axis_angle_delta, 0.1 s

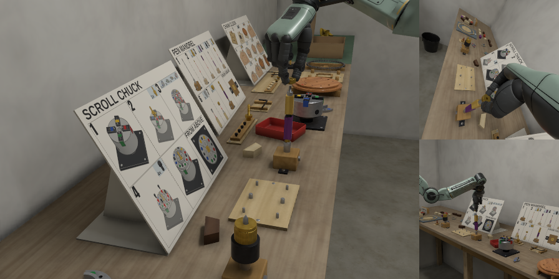R 567 -345 238, -1 0 -100, 78 62 -1, 9, tips 20 36 148, 21 73 150, 8 54 76, -13 51 67. Base. Camera 768 598 468, -1 -92 -38, -100 2 -2

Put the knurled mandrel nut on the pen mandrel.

position: 0.0 0.0 -0.4; gripper: 0.0; thumb: 0.1 1.1 -0.4; index: 0.2 -1.1 -0.4; middle: 0.0 -0.1 0.1; ring: 0.0 -0.1 0.1
base: 0.0 0.0 0.0
